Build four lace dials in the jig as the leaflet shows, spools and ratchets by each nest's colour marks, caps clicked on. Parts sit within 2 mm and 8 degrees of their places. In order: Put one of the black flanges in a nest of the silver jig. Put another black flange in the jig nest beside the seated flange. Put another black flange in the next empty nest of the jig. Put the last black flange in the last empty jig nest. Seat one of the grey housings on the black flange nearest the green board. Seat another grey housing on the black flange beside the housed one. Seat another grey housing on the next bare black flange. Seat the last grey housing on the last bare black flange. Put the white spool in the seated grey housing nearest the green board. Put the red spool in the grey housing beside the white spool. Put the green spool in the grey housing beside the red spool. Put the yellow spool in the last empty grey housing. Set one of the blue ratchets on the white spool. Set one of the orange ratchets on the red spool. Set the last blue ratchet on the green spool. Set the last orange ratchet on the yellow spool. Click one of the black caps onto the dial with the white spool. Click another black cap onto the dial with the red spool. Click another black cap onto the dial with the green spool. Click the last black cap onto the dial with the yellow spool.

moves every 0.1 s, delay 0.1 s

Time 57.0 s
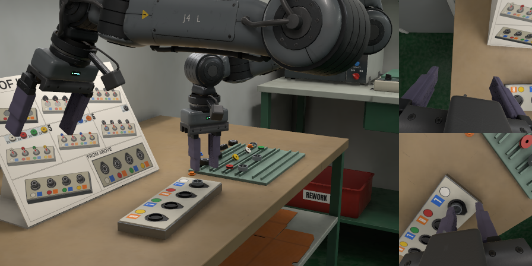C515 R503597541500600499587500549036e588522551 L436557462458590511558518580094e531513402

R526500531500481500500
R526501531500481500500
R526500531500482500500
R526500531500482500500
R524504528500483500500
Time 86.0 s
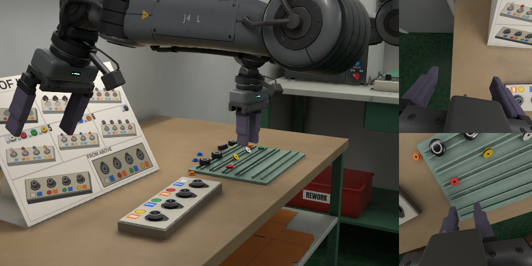C515 R529591572499600500566501575030e602516533 L435557462457590511558518580094e531513402

R526499549513494519500e563458536
R521499548516493523500e552458518
R511505548518493525500e529473504
R501512547519494525500
R490517535517495521500
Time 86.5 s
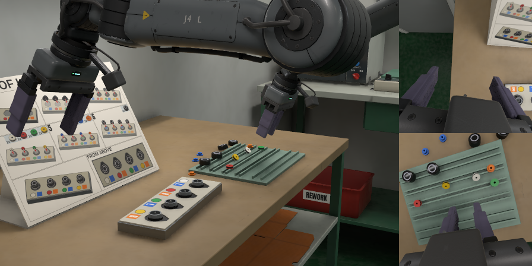C515 R541593598463590520554504584030e627499545 L436557462458590511558518580094e532513402

R482520521514496516500
R483516511509498510500
R489510505
R495506503501501501500
R497503501
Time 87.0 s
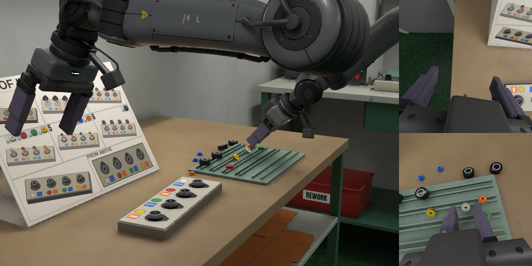C515 R534601610440573534548499588030e621504546 L435557462457590510558518580094e531513402

hold
hold
hold
R497504501499499500500
R494508502
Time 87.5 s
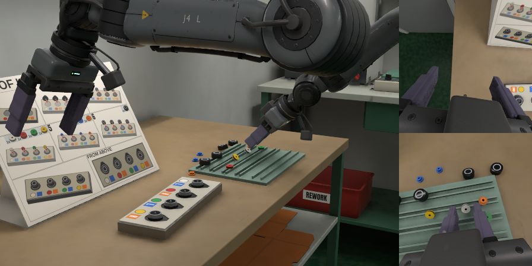C515 R533602610440572534549499587030e620505545 L436557462457590510558518580094e531513402

R493509503
R494508502
R496505502
R498503502
hold
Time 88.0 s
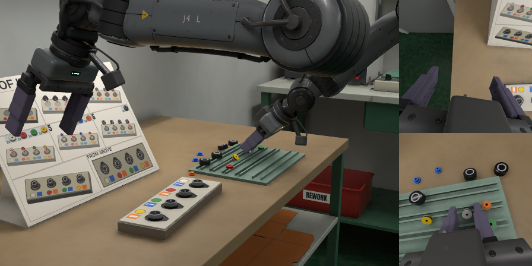C515 R530606611440572533548500588030e616508548 L435557462457590511558518580094e531513402

hold
hold
R500500500500500500470
hold
hold
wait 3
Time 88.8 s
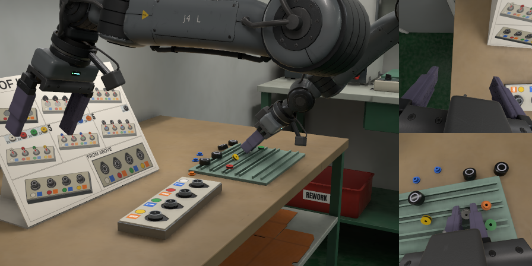C515 R530606612440572533548500588017e616508548 L436557462457590511558518580094e531513402

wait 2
R504495498
R510489494499500498500
R519482490495500492500
R523477485491500485500
R521474475488500479500
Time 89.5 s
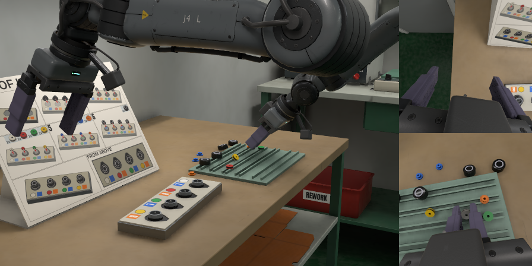C515 R535601609444577531548500588017e621504547 L435557462457590510558518580094e531513402

R514475465486500476500
R498485459485500476500
R483495458486500476500
R475499459488500479500
R474501461490500482500
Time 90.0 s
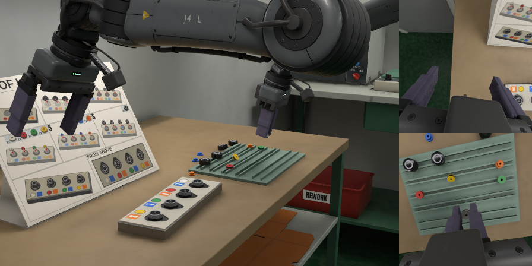C515 R538591590482598509549501587017e621504552 L436557462457590511558518580094e531513402

R471501460494499488500
R466500459497499495500
R465500458
R465500458500500500500
R466500458
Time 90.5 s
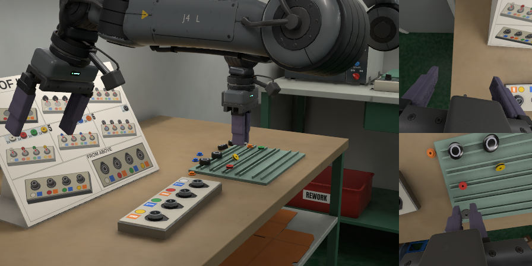C515 R522591567500600500548500588017e597519544 L435557462457590510558518580094e531513402

R467500458500500501500
R466501458
R467501459
R471506465
R478515473
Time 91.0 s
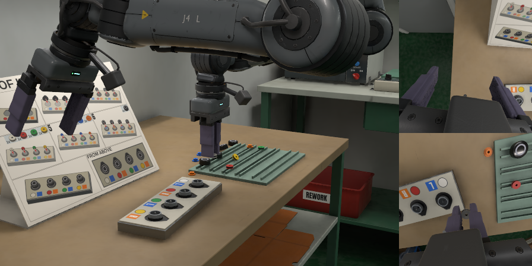C515 R503592544500600501548500588017e587523550 L435557462457590510558518580094e531513402

R487518485500500501500
R495514494
R500509499
R500505500
hold
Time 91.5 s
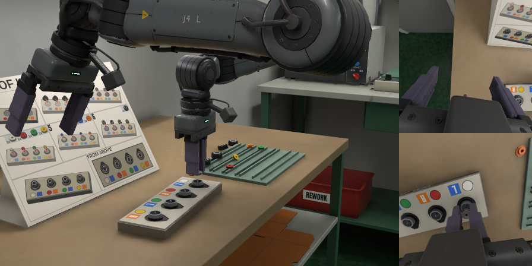C515 R497599536499600501548500588017e579524558 L436557462457590510558518580094e531513402

hold
hold
R500504500
R499508501
R499507501
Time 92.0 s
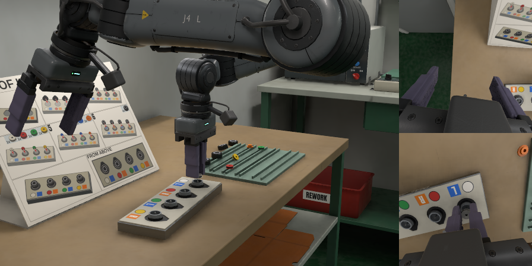C515 R497601536499600501548500588017e578523559 L436557462457590510558518580094e531513402

R499505500e496499506
R501504500e497499506
R500503501
R500502500
hold
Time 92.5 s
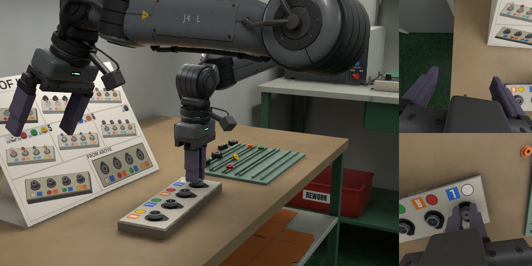C515 R496603536499600501548500588017e576523562 L436557462457590511558518580094e531513402

hold
hold
R500500500500500500513
hold
hold
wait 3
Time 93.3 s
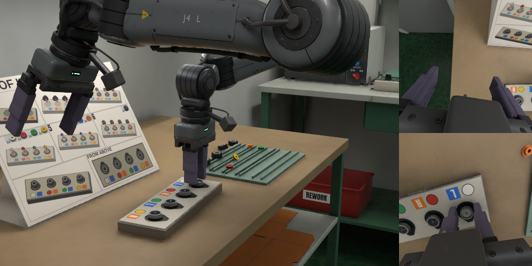C515 R496603536499600501548500588030e576523562 L436557462457590511558518580094e531513402

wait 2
R500494500
R501488502
R506486510
R512486519
R518490529
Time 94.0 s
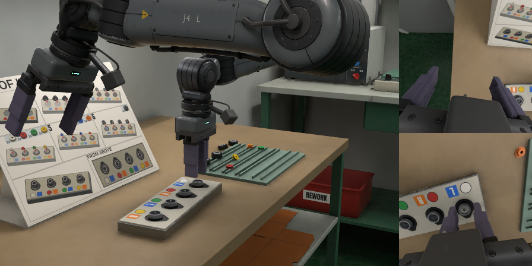C515 R497599538499600500548500588030e579523559 L435557462457590510558518580094e531513402

R521496536
R523500540
R524500541500500499500e516495499
R524501540
R521502538
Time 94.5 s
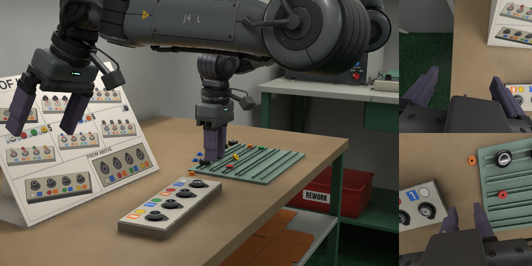C515 R509596558499600500548500588030e591521557 L436557462458590511558518580094e532513402

R518506531
R513509522
R508510512
R503508504
R500506501
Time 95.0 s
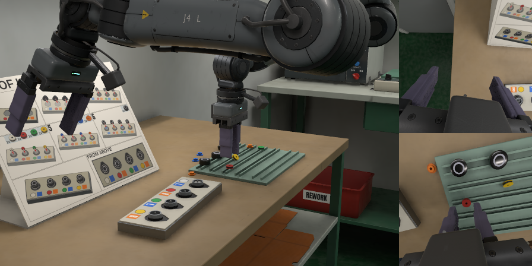C515 R517600573499600500548500588030e596518562 L436557462457590511558518580094e531513402

hold
R500501500
hold
hold
hold
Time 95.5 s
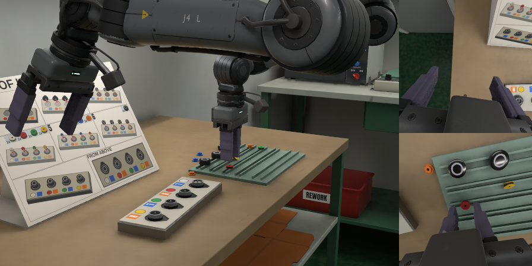C515 R518601573500600500548500588030e596517564 L436557462457590511558518580094e531513402

R500504499
R500509499
R500510500
R499509500
R499507500
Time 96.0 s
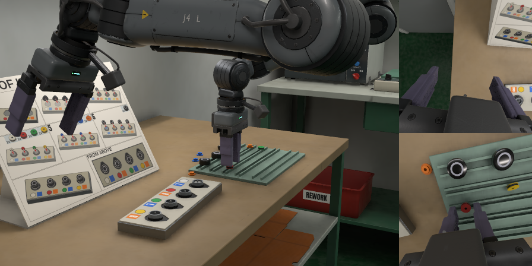C515 R518605573500600500548500588030e596517566 L436557462457590511558518580094e531513402

R500504500
R501502501
hold
hold
hold
R500499499499500500470
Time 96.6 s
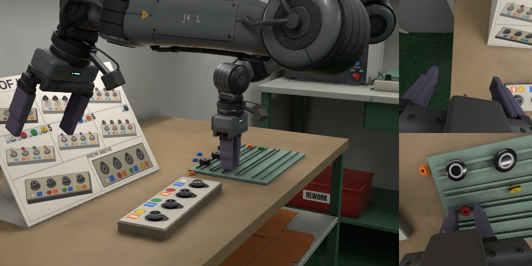C515 R517607573500600500548500588030e596517567 L436557462457590511558518580094e531513402

hold
R500500500
hold
hold
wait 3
R500494500
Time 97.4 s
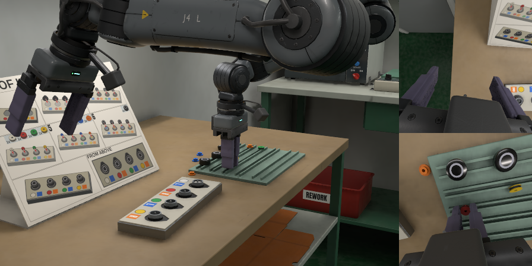C515 R517607573500600500548501588017e595517566 L436557462457590511558518580094e531513402

R499487499
R496480492
R491476483
R485483470
R480493460501500500500
